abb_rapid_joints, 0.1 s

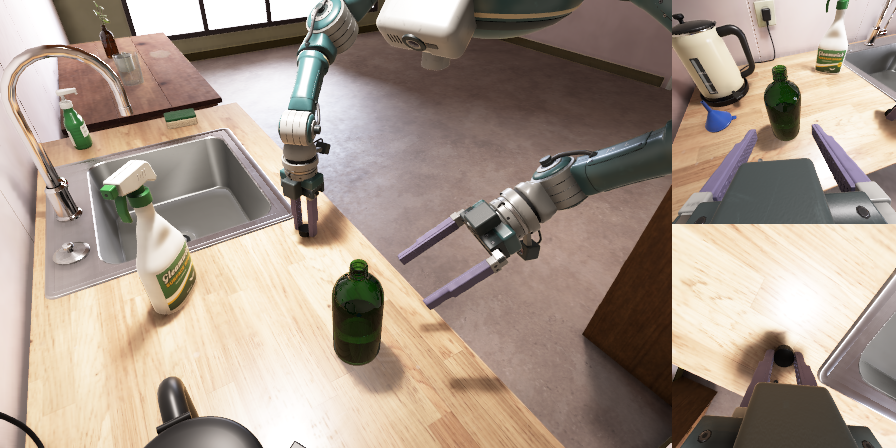R joints 53 4 -100 46 -112 57 -157, 338 -60 926, 0 0 -100, 50 -87 0, 28. L joints 7 73 -81 117 -58 -49 122, 276 258 1044, 83 -13 -55, -16 -99 0, 80. Torso joints 811. Camera 549 582 1471, -31 -71 -63, -91 41 -2
T_ROB_R: MoveAbsJ [52.7,3.7,-99.7,46.3,-112.2,57.0,-157.4], vmax, fine, tool0;
T_ROB_R: g_MoveTo 28.5;
T_ROB_L: MoveAbsJ [6.8,73.5,-81.2,117.2,-58.5,-49.4,122.0], vmax, fine, tool0;
T_ROB_L: g_MoveTo 80.0;
Set_torso [810.7];

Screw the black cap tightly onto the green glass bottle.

T_ROB_R: MoveAbsJ [54.7,6.3,-100.0,52.6,-112.7,59.2,-154.1], vmax, fine, tool0;
T_ROB_R: g_MoveTo 0.0;
T_ROB_L: MoveAbsJ [8.0,71.9,-80.6,115.5,-57.0,-48.0,121.1], vmax, fine, tool0;
